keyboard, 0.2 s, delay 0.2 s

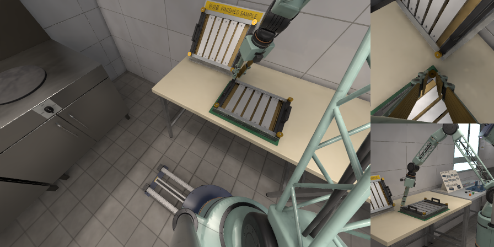R 330 541 684, -6 97 25, 98 0 21, 26. Base. Camera 634, 0 86 51, 100 0 0

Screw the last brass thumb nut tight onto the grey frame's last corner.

> f4 x10
